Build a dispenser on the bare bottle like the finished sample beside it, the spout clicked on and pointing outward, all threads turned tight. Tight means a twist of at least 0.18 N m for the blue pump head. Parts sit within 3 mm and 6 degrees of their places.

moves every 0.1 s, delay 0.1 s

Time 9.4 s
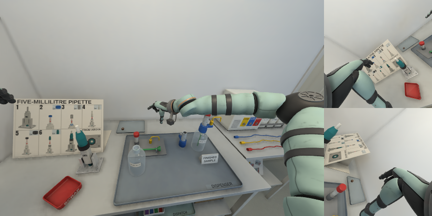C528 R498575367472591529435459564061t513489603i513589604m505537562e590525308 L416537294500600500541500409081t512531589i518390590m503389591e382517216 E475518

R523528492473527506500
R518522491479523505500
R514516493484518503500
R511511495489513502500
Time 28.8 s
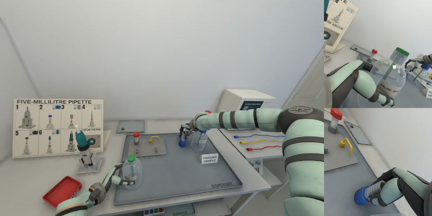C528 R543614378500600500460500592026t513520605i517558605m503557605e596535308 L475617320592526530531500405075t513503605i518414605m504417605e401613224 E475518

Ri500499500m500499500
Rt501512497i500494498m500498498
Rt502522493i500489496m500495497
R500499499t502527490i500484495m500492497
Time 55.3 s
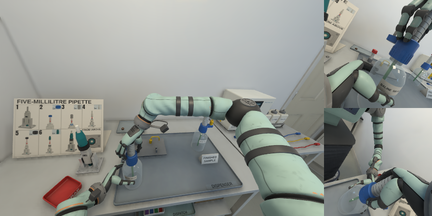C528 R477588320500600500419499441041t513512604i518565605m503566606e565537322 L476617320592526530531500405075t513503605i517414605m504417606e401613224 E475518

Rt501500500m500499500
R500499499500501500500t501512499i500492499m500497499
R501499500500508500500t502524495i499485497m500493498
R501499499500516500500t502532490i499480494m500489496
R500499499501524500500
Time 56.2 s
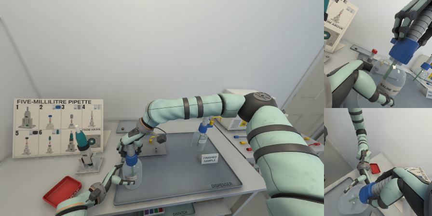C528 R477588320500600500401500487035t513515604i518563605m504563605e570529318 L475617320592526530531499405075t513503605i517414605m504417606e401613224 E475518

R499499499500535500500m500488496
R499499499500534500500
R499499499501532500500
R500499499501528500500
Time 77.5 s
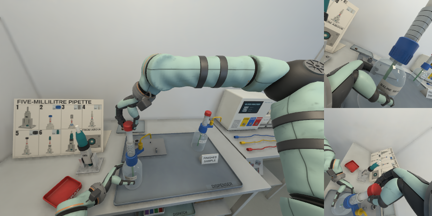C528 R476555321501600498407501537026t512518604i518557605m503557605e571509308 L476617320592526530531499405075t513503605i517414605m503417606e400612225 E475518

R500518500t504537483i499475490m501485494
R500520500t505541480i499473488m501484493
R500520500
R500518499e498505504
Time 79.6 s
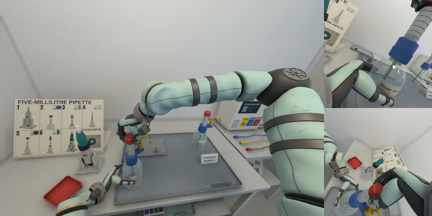C527 R476571321500600499407500537024t509518604i520554604m503555604e570514312 L475618321592526530531500405075t513502605i517413605m503416606e400612226 E475518

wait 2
R501515501
R501517501
Rt510546472i497470485m501481493
hold
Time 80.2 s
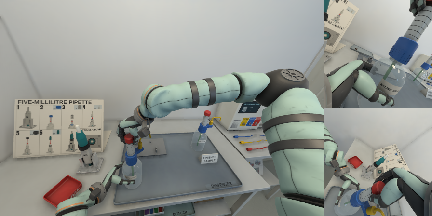C527 R476573321500600499407501537019t510521603i520552604m503554604e569514312 L475617321592526530531500405075t513502605i517413605m503416606e400612226 E475518

hold
hold
R500506501
R501503501t507538482i498477489m499485494
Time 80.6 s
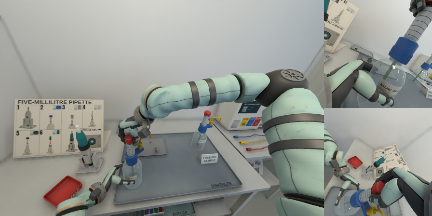C527 R476573321500600499407500537019t510521604i518551604m505553605e570514312 L475617321592526530531500405075t513502605i517413605m503416606e400612226 E475518

R501501501t502514496i499492497m499495498
R501500500t500499500i500501500m500500499 Lt500473500i501509502m500512500
Rt500499500m501501500 L499499499t500491501i500503501m500504500
Rt500499500i500502500m501502500 Lt500501500i500499500m500499500
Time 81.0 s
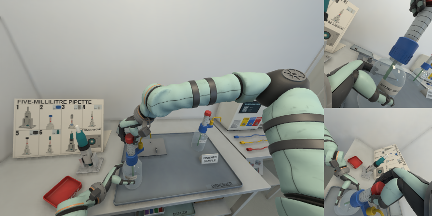C528 R476572321500600498407501537021t510519604i519552604m504554605e570514312 L476617320592526530531499405075t513502605i517413605m503416606e400612225 E475518

Rt500499499i500502500m501503500 L498498499t500501500m500498500
R500499499t500496500i500506500m500506500 L498498498t500501500i500498499m500498500
Rt501492500i499514500m500511500 L498498498t500501500i500497499m500497500
Rt502488500i499519500m499515500 L498498498t500505499i500493496m500494499
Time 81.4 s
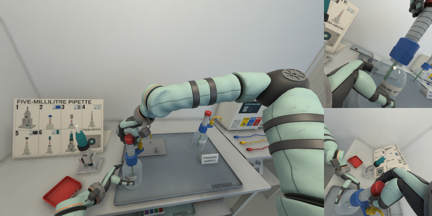C528 R476573321501600498407501537028t510516603i519556605m505557605e570514311 L475617320592526530531499405080t513506604i517412605m503415606e400612224 E475518

Rt502486500i499520500m499518500 L493497496t500513495i500486491m500489496
R500497499i500512500 L487495494t498515493i500486491m500487493
R500489499t501494501 L484494494t498511494i500492494
R500479499m499503500 L483494494t499506496i500498498
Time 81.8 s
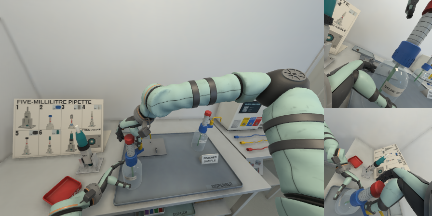C528 R476572321501600498407501537061t512503604i518577605m504576605e570514311 L471616318592526530531500405081t512516601i517402599m503405602e397610223 E475518

R500470498 L481493493t501502499
R502465497 L480491492
R507465493 L476488491t501500500
R512468486 L474486490
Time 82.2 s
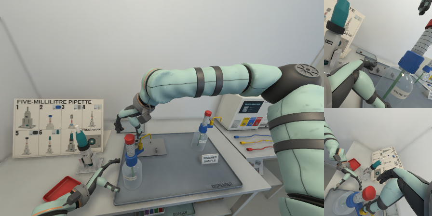C528 R476561320501600498407501537065t513500605i518578605m503578605e571510309 L463613316592526530531500405081t512521598i517400597m503400599e390604219 E475518

R519473478e518490486 L478487491
R524479473e522492484 L484491493
R522485475 L492494496
R517490482
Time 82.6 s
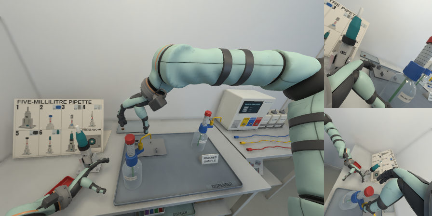C528 R483550314501600499407501537065t513500605i518578605m503578605e580506302 L454609313592526530531499405081t513521597i517400597m503399599e382594215 E475518

R509495491 L500499500
R503498497
hold
hold
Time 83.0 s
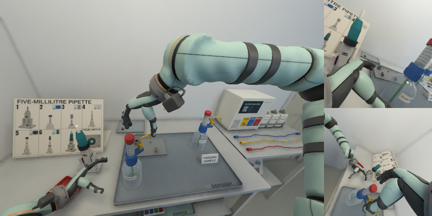C528 R488547308501600499407501537065t513500605i518578605m503578605e583506300 L452608312592526530531500405081t513521597i517400597m503399599e381593215 E475518

hold
hold
L501499499
hold
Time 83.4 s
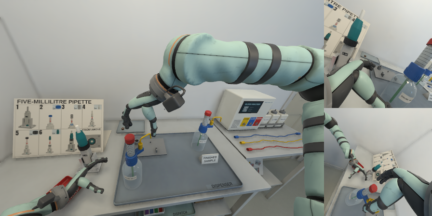C528 R488547307501600498407501537065t513500605i518578605m503578605e584506300 L453608312592526530531500405081t513521597i517400597m503399599e381593215 E475518

L501499499
hold
hold
hold
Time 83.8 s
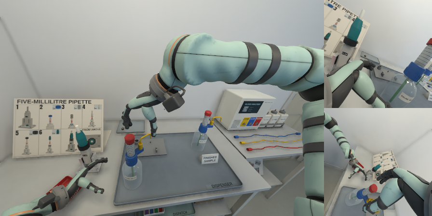C528 R488547307501600498407502537065t513500605i518578605m503578605e584506300 L453608312592526530531499405081t513521597i517400597m503399599e381593215 E475518

L501499499
done
